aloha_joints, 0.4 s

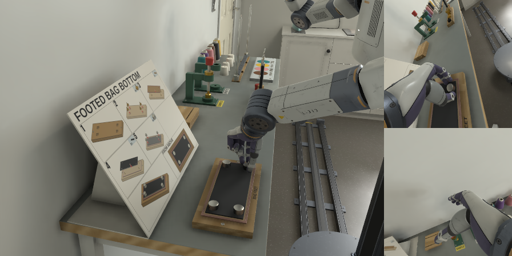R joints 39 64 4 116 -113 84 -91, 544 -362 459, 49 66 -57, 75 -65 -11, 96, tips 15 -12 123, 21 106 124, 4 106 125, -13 107 122, -28 104 102. L joints 78 63 -108 99 116 -38 -64, 469 250 42, 0 0 -100, -19 98 0, 27, tips 15 -26 124, 24 -68 125, 6 -68 125, -10 -40 66, -22 -39 59. Torso joints 781. Base. Camera 576 1036 515, 5 -90 -43, -100 -6 2
[1.358, 1.105, -1.891, 1.734, 2.030, -0.666, -1.123, 0.28, 0.015, -0.026, 0.124, 0.024, -0.068, 0.125, 0.006, -0.068, 0.125, -0.010, -0.040, 0.066, -0.022, -0.039, 0.059, 0.682, 1.110, 0.064, 2.032, -1.972, 1.465, -1.587, 1.00, 0.015, -0.012, 0.123, 0.021, 0.106, 0.124, 0.004, 0.106, 0.125, -0.013, 0.107, 0.122, -0.028, 0.104, 0.102, 0.781, 0.000, 0.000, 0.000]

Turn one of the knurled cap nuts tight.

[1.358, 1.107, -1.891, 1.736, 2.029, -0.668, -1.125, 0.14, 0.016, -0.039, 0.121, 0.023, -0.060, 0.124, 0.006, -0.061, 0.123, -0.010, -0.041, 0.064, -0.021, -0.039, 0.059, 0.681, 1.110, 0.064, 2.032, -1.972, 1.465, -1.587, 1.00, 0.015, -0.012, 0.123, 0.021, 0.106, 0.124, 0.004, 0.106, 0.125, -0.013, 0.107, 0.122, -0.028, 0.104, 0.102, 0.781, 0.000, 0.000, 0.000]
